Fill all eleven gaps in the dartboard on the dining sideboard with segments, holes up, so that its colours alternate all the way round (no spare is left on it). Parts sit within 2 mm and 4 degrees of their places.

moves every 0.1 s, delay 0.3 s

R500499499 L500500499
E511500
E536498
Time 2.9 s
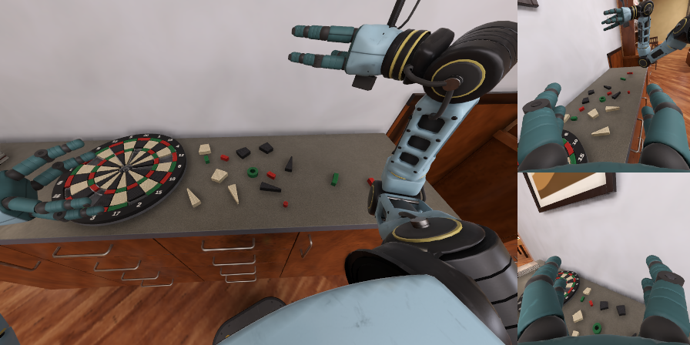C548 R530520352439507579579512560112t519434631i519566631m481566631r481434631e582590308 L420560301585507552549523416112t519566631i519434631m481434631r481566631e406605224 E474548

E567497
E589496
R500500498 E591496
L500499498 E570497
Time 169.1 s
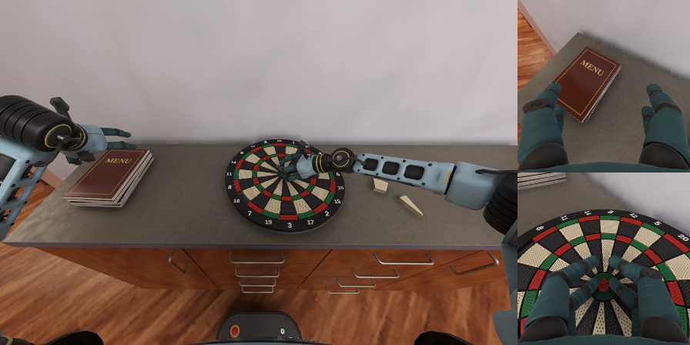C547 R522615363429557542550499586011t519486631i519514631m481514631r481486631e606555284 L391575344465571561587500550112t519566631i519434631m481434631r481566631e381578253 E500547

R500500499
hold
hold
hold
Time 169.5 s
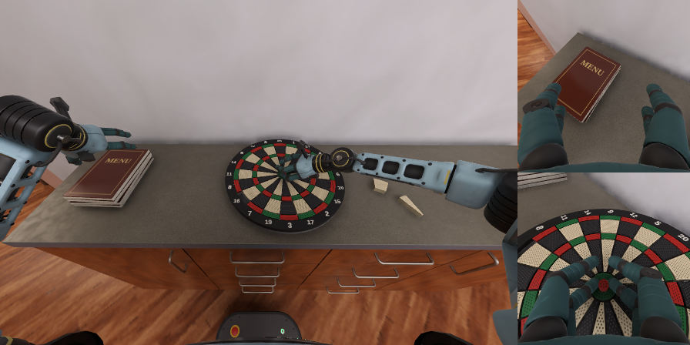C547 R522615363430558542550499586011t519486631i519514631m481514631r481485631e606555285 L391575344465571561587500550112t519566631i519434631m481434631r481566631e381578253 E500547

hold
hold
Rm500496499
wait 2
Rt500492500i500508500m500505499r500496499
Rm500506499r500495499
Rm500507499r500494499
Rm500505500r500495500
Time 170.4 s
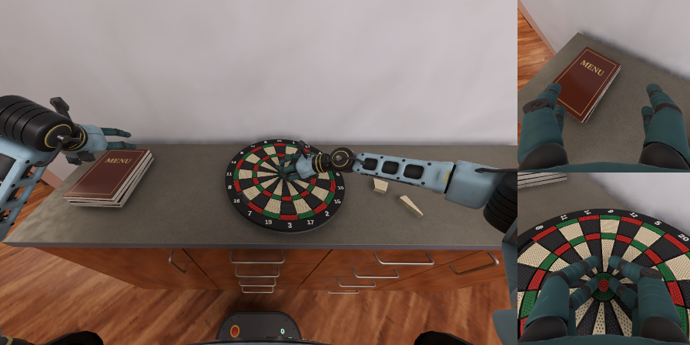C547 R522615363430558542550499586011t519486631i519514631m481514631r481486631e606555285 L391575344465571561587500550112t519566631i519434631m481434631r481566631e381578253 E500547

Rm500503501r500497501
hold
hold
hold
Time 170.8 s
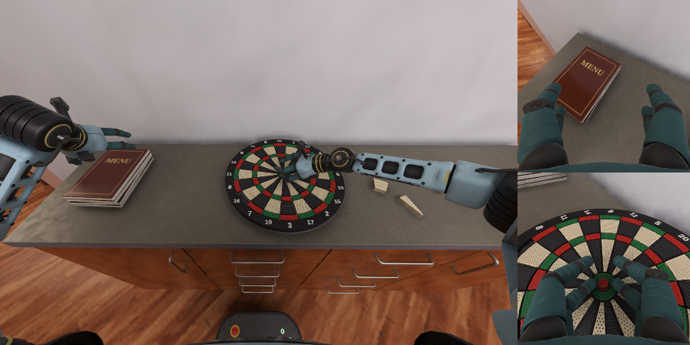C547 R522615363430558542550499586026t519479631i519521631m481520630r481480630e606555285 L391575344465571561587500550112t519566631i519434631m481434631r481566631e381578253 E500547

R503496503500499500500
R506492507499498501500
R509492512
R510496513
R508501510500499500500
R504505504
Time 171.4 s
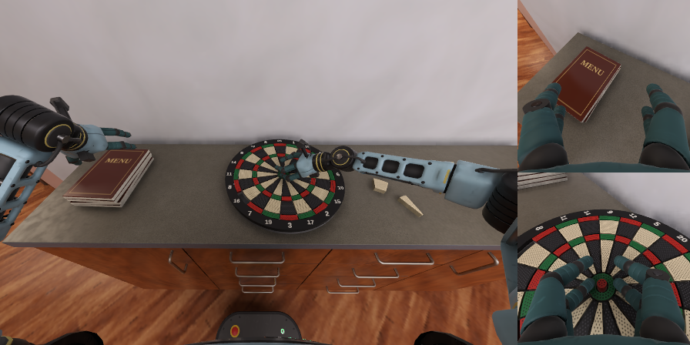C547 R523614364429558541550499587027t519478631i519522631m481522631r481479631e606555285 L391575344465571561587500550112t519566631i519434631m481434631r481566631e381578253 E500547

R503506500
R503505498
R504505497
R504505497
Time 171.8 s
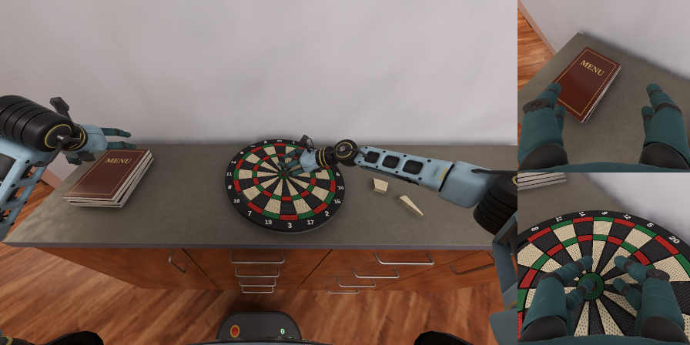C547 R525614368428558539548500588027t519478631i519522631m481522631r481479631e605558285 L391575344465571561587500550112t519566631i519434631m481434631r481566631e381578253 E500547

R504504497
R504503498r500499500
hold
R503502498
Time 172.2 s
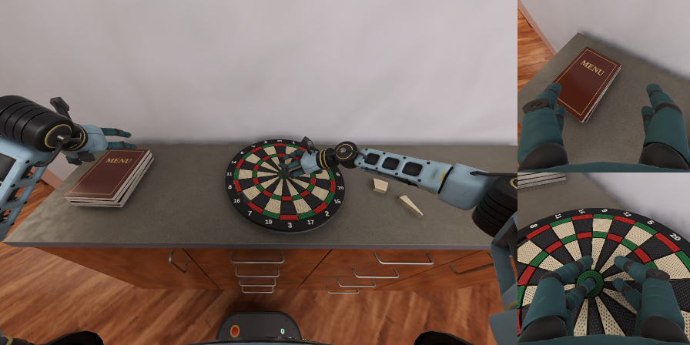C547 R526615367428558539548500588027t519478631i519522631m481522631r481479631e606559285 L391575344465571561587500550112t519566631i519434631m481434631r481566631e381578253 E500547

R502496497
R499491495
R492489489
R485490485
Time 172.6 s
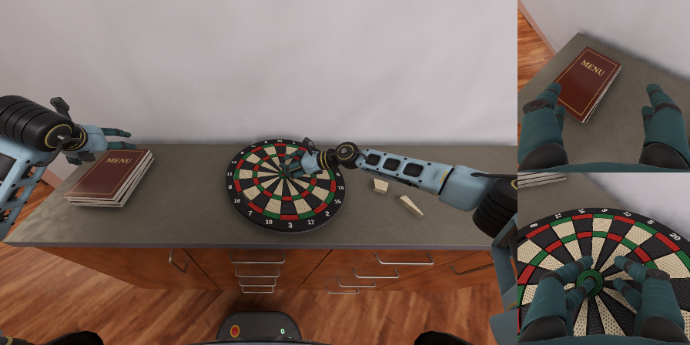C547 R526615367428557540548500588027t519478631i519522631m481522631r481479631e606559285 L391576344465571561587500550112t519566631i519434631m481434631r481566631e381578253 E500547

R486495486
hold
hold
hold
